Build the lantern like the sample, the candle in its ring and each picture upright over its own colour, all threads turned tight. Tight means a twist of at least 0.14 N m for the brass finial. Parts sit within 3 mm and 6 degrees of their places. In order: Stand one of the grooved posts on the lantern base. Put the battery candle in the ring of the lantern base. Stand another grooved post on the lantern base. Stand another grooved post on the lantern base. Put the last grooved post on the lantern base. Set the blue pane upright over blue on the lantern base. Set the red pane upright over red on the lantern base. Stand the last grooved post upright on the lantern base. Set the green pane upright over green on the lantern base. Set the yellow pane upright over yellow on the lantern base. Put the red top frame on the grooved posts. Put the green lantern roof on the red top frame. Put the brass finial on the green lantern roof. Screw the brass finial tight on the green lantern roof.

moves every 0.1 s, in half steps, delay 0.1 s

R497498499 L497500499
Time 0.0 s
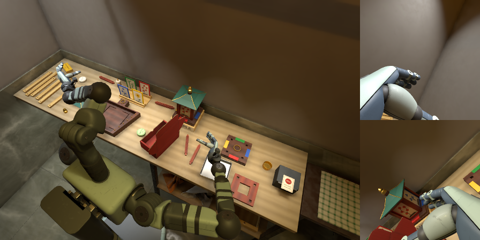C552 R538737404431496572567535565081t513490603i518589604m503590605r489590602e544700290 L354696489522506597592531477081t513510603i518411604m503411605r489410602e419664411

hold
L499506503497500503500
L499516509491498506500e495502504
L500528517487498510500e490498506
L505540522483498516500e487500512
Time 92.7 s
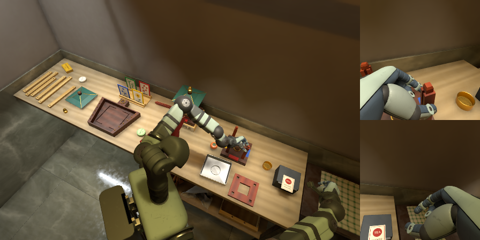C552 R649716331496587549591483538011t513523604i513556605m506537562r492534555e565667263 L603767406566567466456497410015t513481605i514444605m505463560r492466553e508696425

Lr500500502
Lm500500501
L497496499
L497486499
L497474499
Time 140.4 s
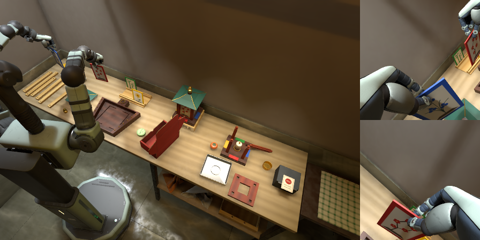C552 R383712516481598509543500590000t513531605i514544605m505537559r492535552e396650419 L321694524518598488440502420000t512467604i514454605m506464559r492466553e275661444

B491465496
B489461495
B488457495
B487453494
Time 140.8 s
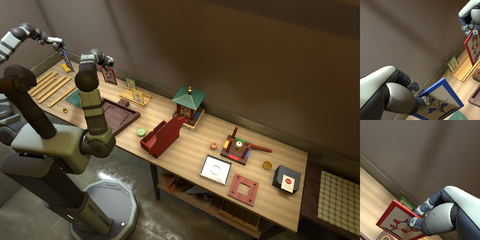C552 R400713509481598509544500590000t513531605i514544605m505537559r492535552e411650412 L339694519518598488439501421000t512467604i514454605m506464559r492466553e290661438

B486449494
B485445493
B484442493
B483440493
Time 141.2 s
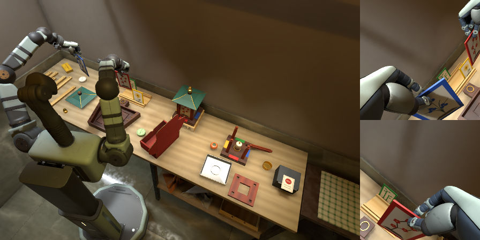C552 R425712498481598509546500589000t513531605i514544605m505537559r492535552e433650402 L364694509518598488437502422000t512467604i514454605m506464559r492466553e313661430

B482437492
B482435492
B482434492
B481432492
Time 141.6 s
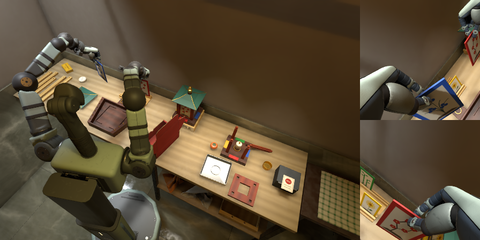C552 R455713485481598510548500588000t513531605i514544605m505537559r492535552e461650388 L395694497517598487435502424000t512467604i514454605m506464559r492466553e341661420

B481431492
B481431492
B480430491
B480430491
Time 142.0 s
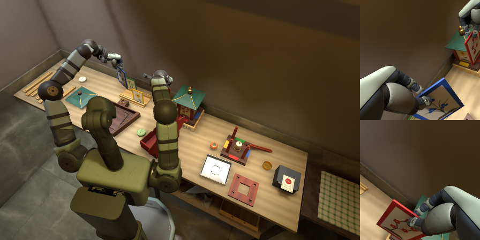C552 R488713469481598510550500587000t513531605i514544605m505537559r492535552e490650373 L427694483517598487433502426000t512467604i514454605m506464559r492466553e371661408

B481431492
B481433492
B481434492
L499500498 B482435492
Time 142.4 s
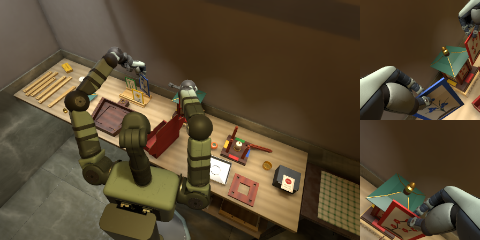C552 R520713453482598511552500585000t513531605i514544605m505537559r492535552e520650357 L460694468516598487431502427000t512467604i514454605m506464559r492466553e402661394

B483437493
B484440493
B484443493
B485446493
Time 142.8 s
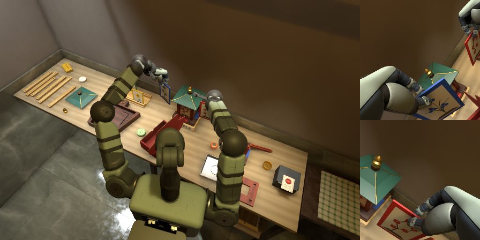C552 R551713436482598511555500584000t513531605i514544605m505537559r492535552e552650338 L492694453516598486430501429000t512467604i514454605m506464559r492466553e435661379

B486449494
B487453494
B488457495
B489461496
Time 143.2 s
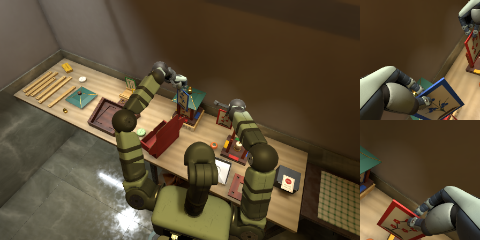C552 R573713423482598512556500583000t513531605i514544605m505537559r492535552e572650325 L514694442516598486428501430000t512467604i514454605m506464559r492466553e456661369

B490465496
B492470496
B494476497
B495481498
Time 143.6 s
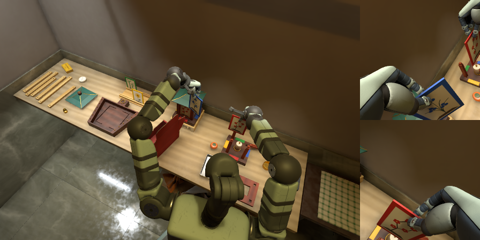C552 R585712416482598512557500582000t513531605i514544605m505537559r492535552e582650319 L527694435515598486428502431000t512467604i514454605m506464559r492466553e466661363

B496485498
B497490499
B498495500
hold
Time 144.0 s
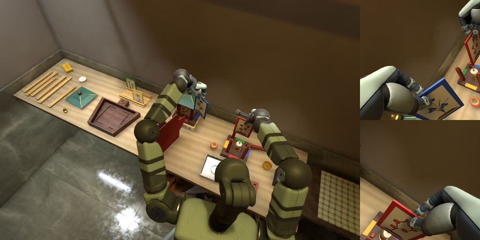C552 R591713413482598512557500582000t513531605i514544605m505537559r492535552e588650315 L532694432515598486427501431000t512467604i514454605m506464559r492466553e473661360

hold
hold
hold
hold
